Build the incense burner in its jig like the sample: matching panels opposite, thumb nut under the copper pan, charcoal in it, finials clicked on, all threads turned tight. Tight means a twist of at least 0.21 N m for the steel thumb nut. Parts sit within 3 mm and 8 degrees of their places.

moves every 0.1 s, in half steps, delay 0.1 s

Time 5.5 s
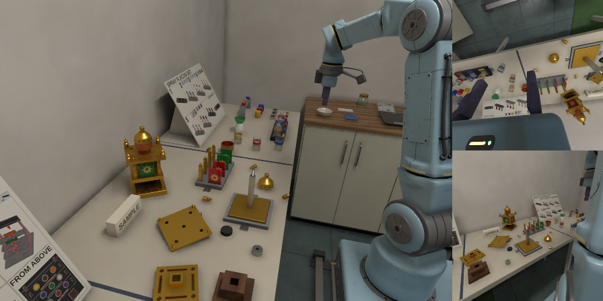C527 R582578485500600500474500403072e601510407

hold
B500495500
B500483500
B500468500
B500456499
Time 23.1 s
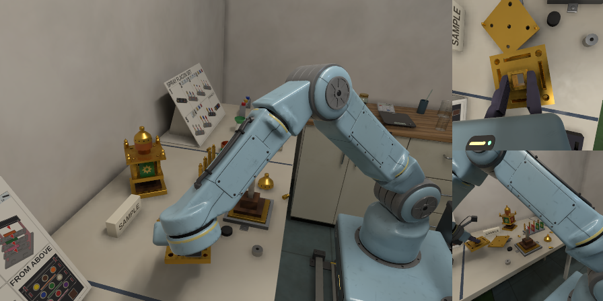C527 R489619378497577564600501503027e544540387

R545416560500514498500
R549430569500514500500
R554450578500512500500
R559474586500512500500
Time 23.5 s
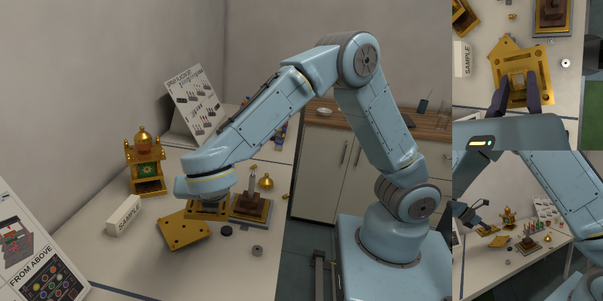C527 R499603392504577563600501493027e557526396

R563490591502514500500
R566496593502514500500
R566496593500512500500
R566498595500512500500
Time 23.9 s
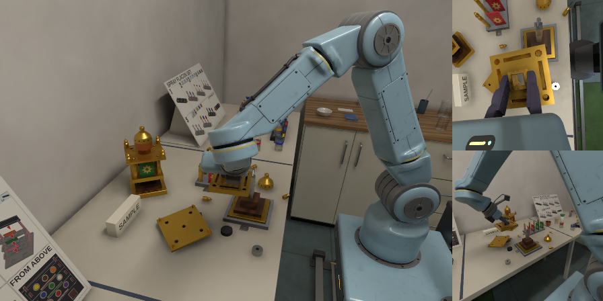C527 R513601413510577563599501483027e570518405

R561500587502512498500
R549502571502510498500
R537504553502508500500
R520508529
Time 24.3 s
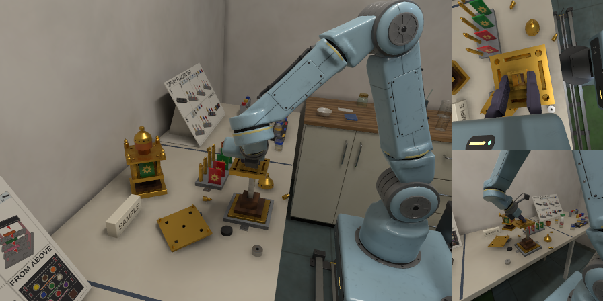C527 R525602431516576563597500475027e580513410

R509508511
R502504502500500500500
hold
hold
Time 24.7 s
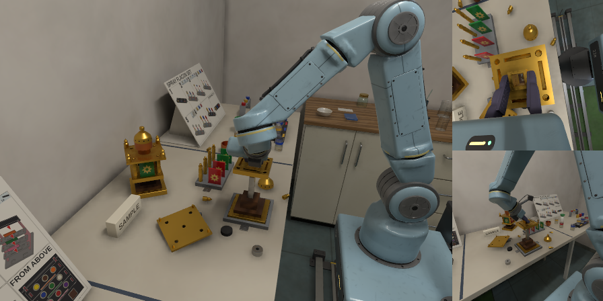C527 R527603433517576563597501474027e581513411

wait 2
R500504500
R498514500
R498526500
R500534500
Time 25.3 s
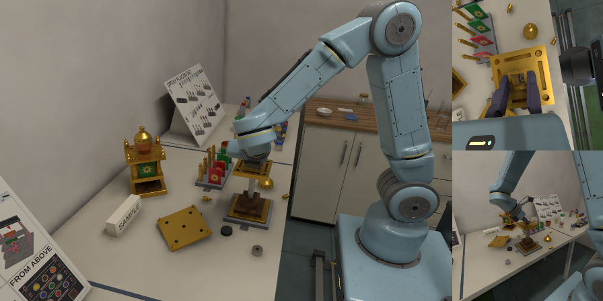C527 R527606434517576563596501474027e580513411

R500538502
R500544500
R500556500e460520513
R500566500
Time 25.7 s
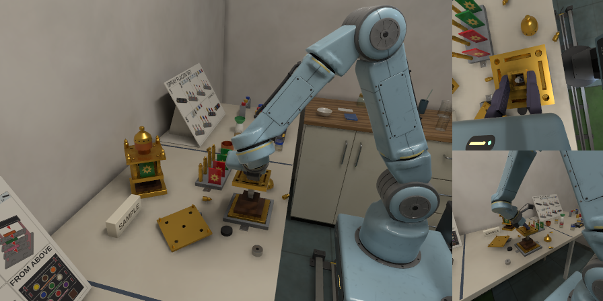C527 R527615434517576563597501474027e574516412

R500560500
R498546498
R498528500
R500514500
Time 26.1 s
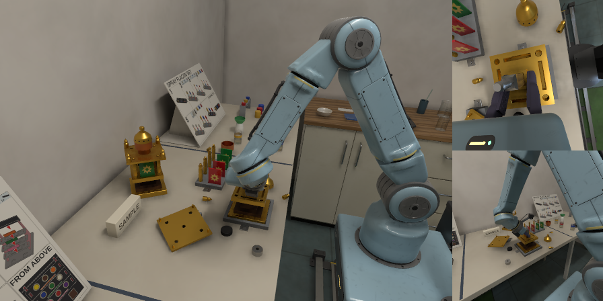C527 R527627434517576563597500474027e564521414

hold
hold
R500498500
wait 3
R500500500500500500510
hold
hold
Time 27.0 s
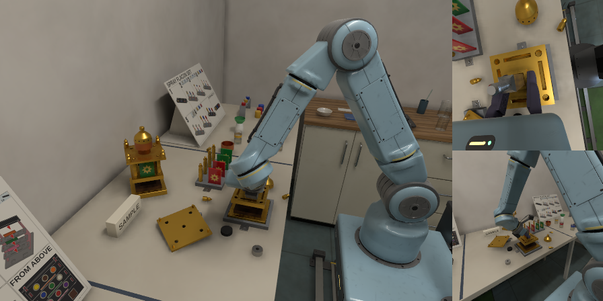C527 R527628434517576562597500474027e563522414

hold
hold
hold
R500496500
R500488498
